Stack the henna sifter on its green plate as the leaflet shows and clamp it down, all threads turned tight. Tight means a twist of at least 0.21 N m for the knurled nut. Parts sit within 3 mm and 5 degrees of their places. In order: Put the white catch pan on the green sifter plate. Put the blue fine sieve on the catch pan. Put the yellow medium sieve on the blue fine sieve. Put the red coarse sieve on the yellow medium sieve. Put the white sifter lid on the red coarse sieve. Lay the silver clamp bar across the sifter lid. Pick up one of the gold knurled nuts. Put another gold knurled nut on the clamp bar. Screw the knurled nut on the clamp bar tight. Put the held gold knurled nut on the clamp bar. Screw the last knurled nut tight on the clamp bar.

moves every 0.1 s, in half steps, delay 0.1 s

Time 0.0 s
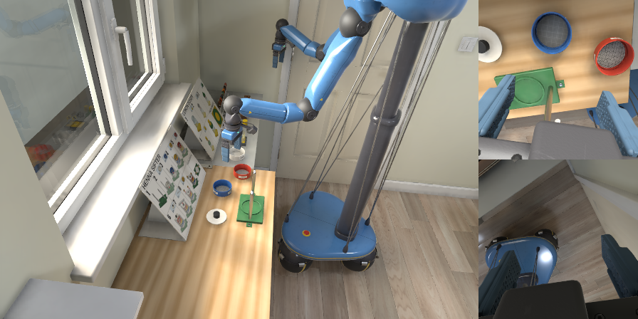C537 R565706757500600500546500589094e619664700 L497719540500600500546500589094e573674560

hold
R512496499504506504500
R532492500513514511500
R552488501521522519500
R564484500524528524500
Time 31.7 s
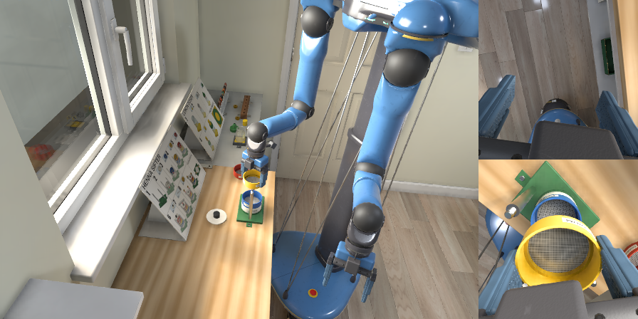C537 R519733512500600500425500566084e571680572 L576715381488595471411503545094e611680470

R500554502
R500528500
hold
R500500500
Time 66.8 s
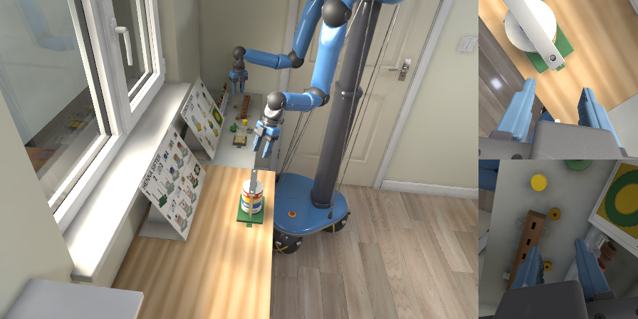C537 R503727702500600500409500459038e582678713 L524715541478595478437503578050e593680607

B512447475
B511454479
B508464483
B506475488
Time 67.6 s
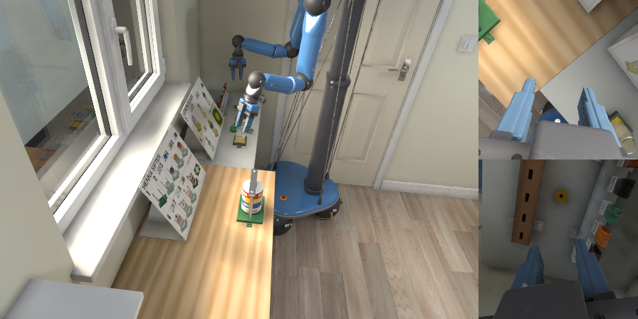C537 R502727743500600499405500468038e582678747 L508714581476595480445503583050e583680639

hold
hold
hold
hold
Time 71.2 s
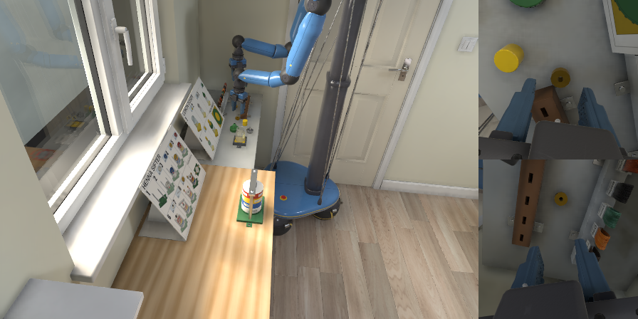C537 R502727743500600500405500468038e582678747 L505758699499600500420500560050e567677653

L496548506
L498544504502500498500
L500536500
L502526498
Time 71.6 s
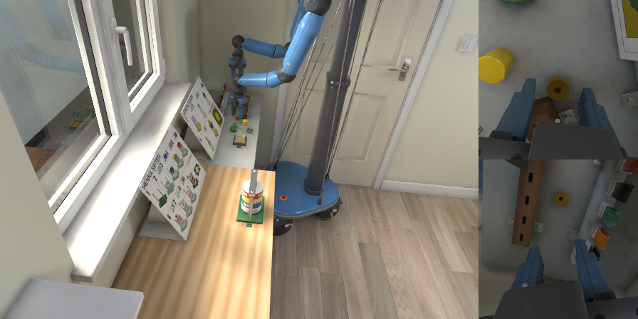C537 R502727743500600500405500468038e582678747 L504769700501600500420500560050e562675657

L502512500
hold
hold
L500500500500500500460
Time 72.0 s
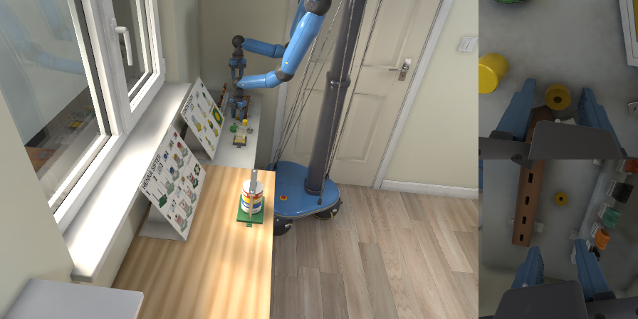C537 R502727743500600500405500468038e582678747 L505771700501600501420500560050e561675657

L500500500500500500460
L500498500500500500460
hold
L500500500500500500461
hold
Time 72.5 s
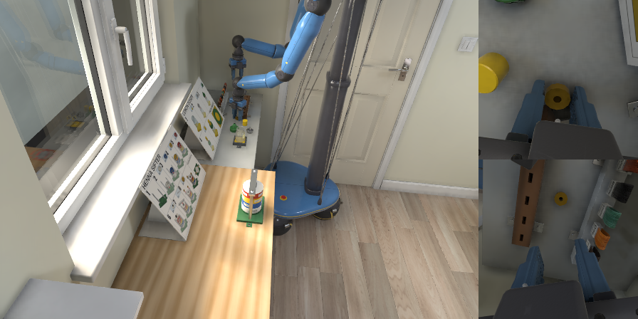C537 R502727743500600500405500468038e582678747 L505771700501600501420500560027e561675657

hold
hold
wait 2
R500518494500486500512 L498478498498500504500
R499536486500468500500 L496452496497500508500
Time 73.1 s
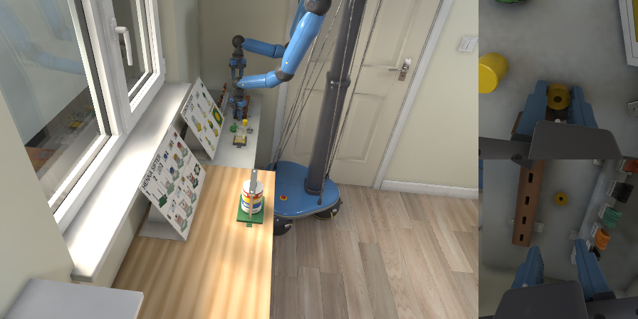C537 R502727743500600500406500467038e582678747 L505770700500600500420500560027e561675657

R499552480500456500500 L487436489493500514500
R499560478500448500500 L483430479491500519500
R499566480500444500500 L496436476493500514500
R499568482500442502500 L515448481
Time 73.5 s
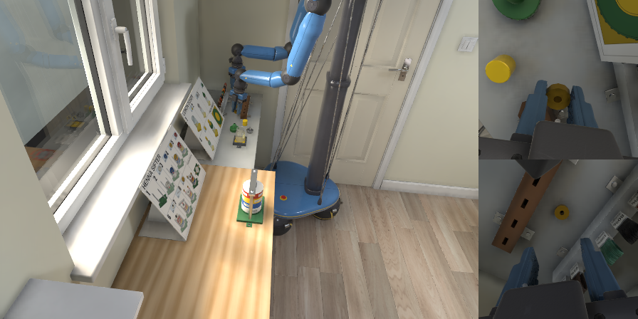C537 R502741738501600500426501432050e581678746 L502755696488599496420493560027e571678651

R499566486500444502500 L539456485502500494500
R499562492500450500500 L555460490505500486500
R500550496500460500500 L551466489507500484500
R500534498498470502500 L537474488507500484500
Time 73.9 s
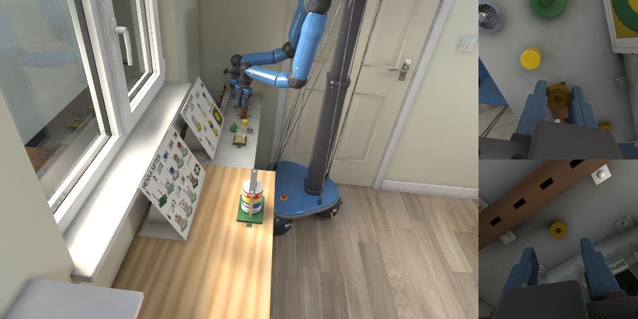C537 R502755736501600500457501410050e578678745 L512746693496600499420497560027e578679646

R500516498498484502500 L519486491
R500504500500496500500 L506496498
hold
hold
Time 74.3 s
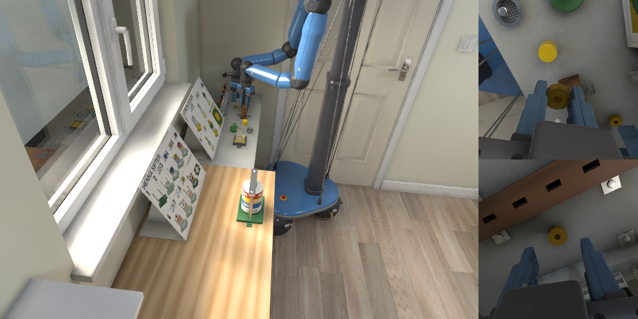C537 R502757736500600500463500407050e578678745 L515744692500600500420500560027e579679645

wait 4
R502500502
hold
R500500500
hold
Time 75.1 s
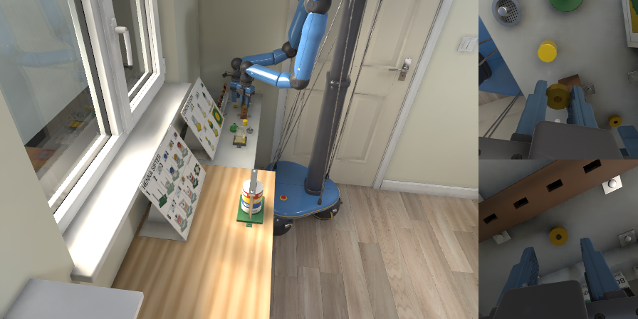C537 R502757736500600500463500407050e578678745 L514744692500600500420500560027e579679645

R500510500500494500500
R498530500500484500500
R498546500500480500500
R500550500500482500500
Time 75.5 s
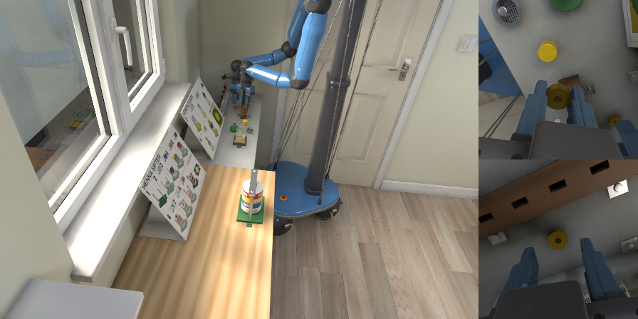C537 R501762736500600500470500405050e577677745 L515744692500600500420500560027e579679645

R500544500500488502500
R500532500
R502520500
hold
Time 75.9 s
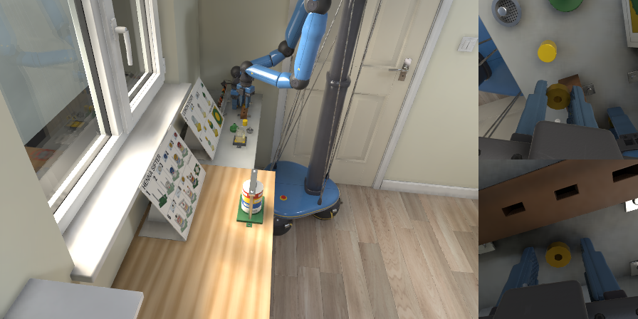C537 R501771736500600500477500403050e573676745 L514745692500600500420500560027e579679645

R500500500
R500498500500500500460
R500500500500500500460
R500500500500500500460
hold
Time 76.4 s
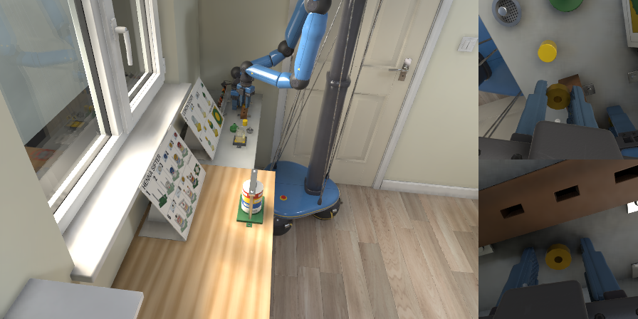C537 R501771736500600500477500403036e573676745 L514745692500600500420500560027e579679645

R500498500500500500464
hold
hold
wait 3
R500476500500504500500 L484490501500484500500
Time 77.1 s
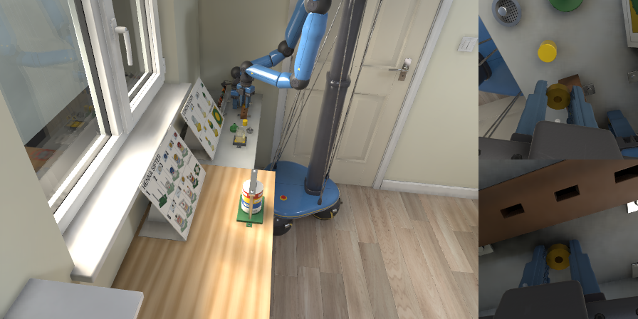C537 R501771736500600500477500403026e573676745 L514744692500600500420500560027e579679645

R500448502500510498500 L468478500500468500500
R500426504500522498500 L452468501500456498500
R502416506500534500500 L444464502500448500500
R503414514500540500500 L438462502500444500500
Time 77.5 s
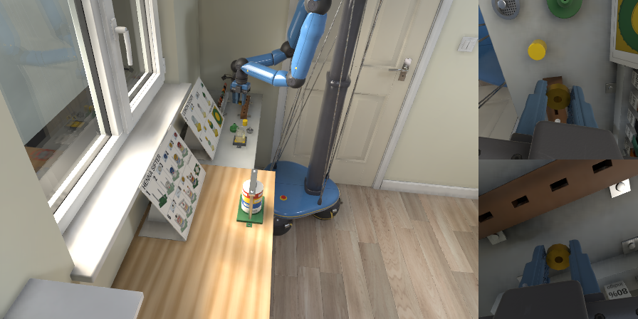C537 R501759736500600500466500406026e577677745 L506739693501600501407500537027e574679647

R502420524500540498500 L438462502500444500500
R502438528500532498500 L438460502498444500500
R502460524500522500500 L438460502498444500500
R503480514500512500500 L438460502500442500500
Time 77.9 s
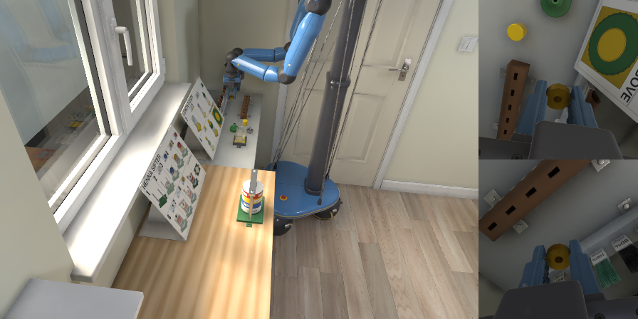C537 R502743742500600500441499419026e582678747 L491730693501600500401501489027e560675654

L440462502500444502500
L442462500500446502500
R500500500 L446464500500450500500
L456472501500460500500
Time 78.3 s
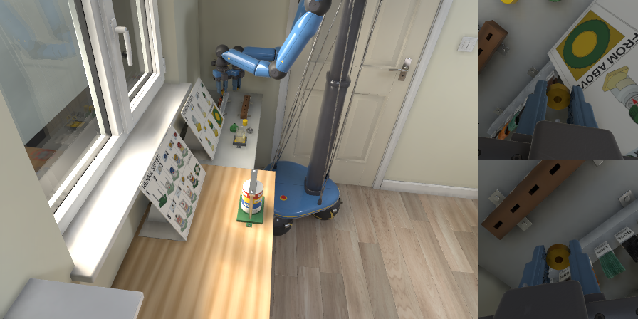C537 R502742742500600500440500420026e582678747 L480723693500600500411500454027e552672657

L468480502500470500500
L484488501500484500500
hold
R502498500
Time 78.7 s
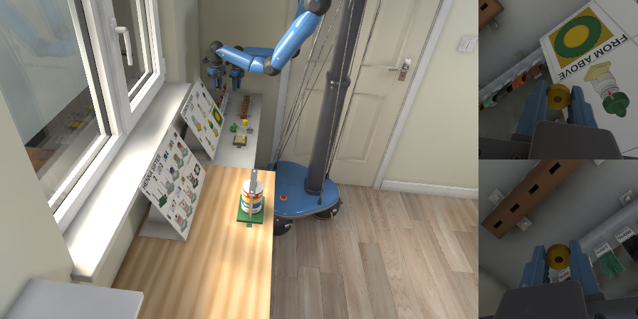C537 R502742742500600500440500420026e582678747 L474719693501600500421501438027e545669659

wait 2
L500500500
hold
L500500502
hold
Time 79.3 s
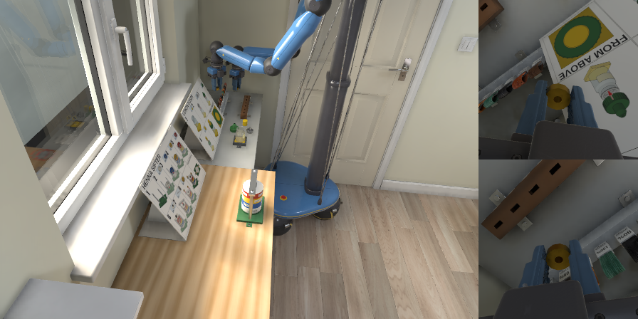C537 R502742742500600500440500420026e582678747 L474720693500600500421501438027e545669659

hold
hold
B500502503
B500511513
B500524526
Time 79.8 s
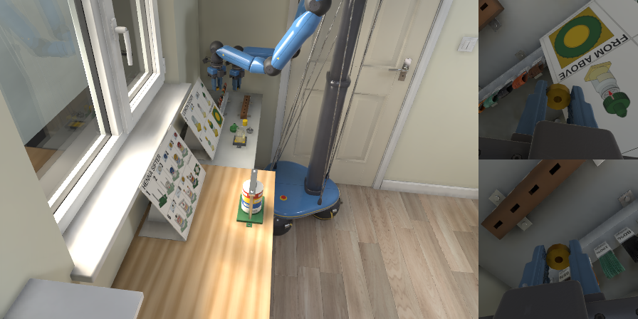C537 R502742741500600499441499420026e581678745 L474719692500600500422500438027e546669656

B500535539
B500544550
B499552558
B498555562
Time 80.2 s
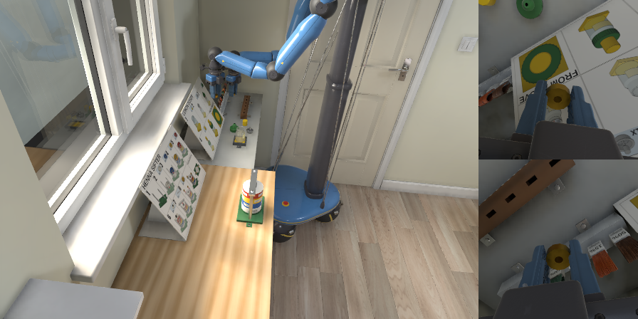C537 R495742716500600499450499414026e574678729 L473719665500600500429500430027e548669638

B498554562
B498551559
B498546552
B499538543
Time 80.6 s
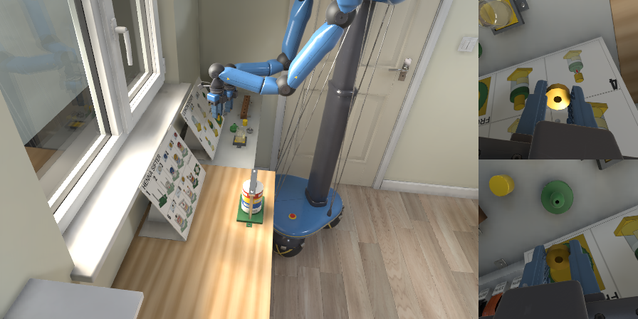C537 R492742669500600500466500406026e567678698 L479720614500600501443501418027e558669603

L500498504498500500500 B500527532
B500516519
B502508509
B506511513
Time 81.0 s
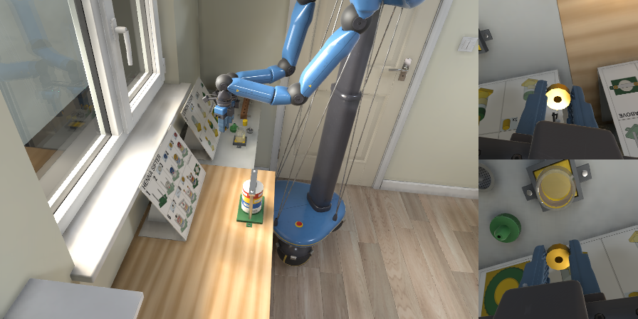C537 R494742644500600500476500403026e565678680 L487720588500600501452501412027e567669585

B510522528
B514536543
B518547555
B521555563
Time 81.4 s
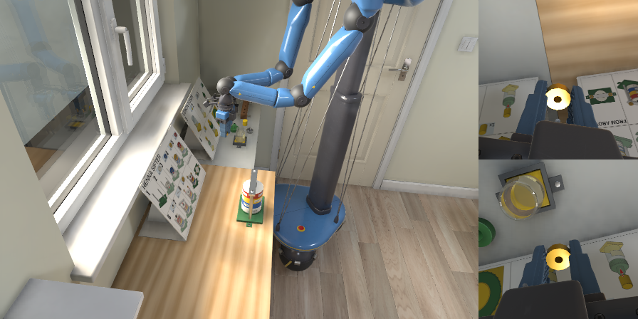C537 R492742629500600498484498401026e561678667 L490719573500600499459499409027e570669573

B522557566
B521555564
B518549559
B515540550
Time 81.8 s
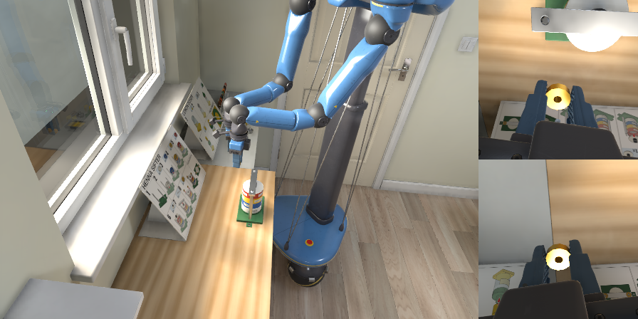C537 R497742575500600501504501400026e556678630 L505720519500600501477501403027e583669539

B512530538
B507518523
hold
hold
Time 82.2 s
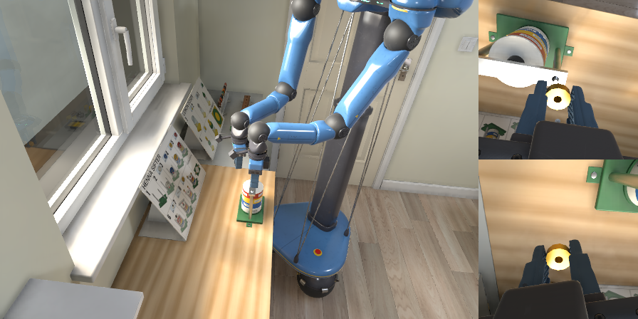C537 R505742548500600500515500401026e557678609 L520720494500600501489501401027e594669522

hold
hold
hold
hold
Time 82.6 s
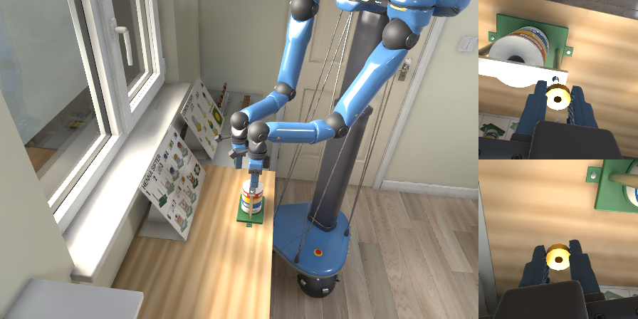C537 R504742549500600499515499401026e557678609 L519719495500600500489500401027e594669522

hold
hold
hold
hold
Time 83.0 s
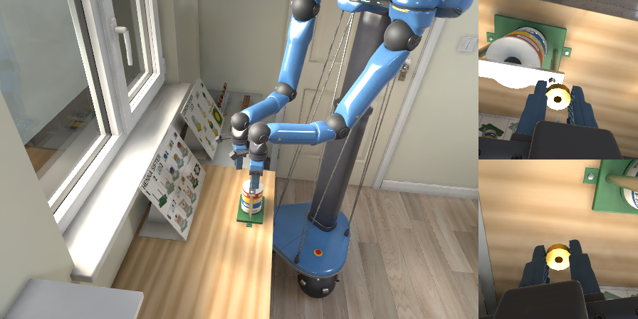C537 R505742548500600500515500401026e557678609 L520720494500600500489500401027e594669521

R503478490500490500500 L496508474500502500500
R508456471500480500500 L494518440500506500500
R519440457500472500500 L490524416500508500500
R531434450502468500500 L488526409498510500500
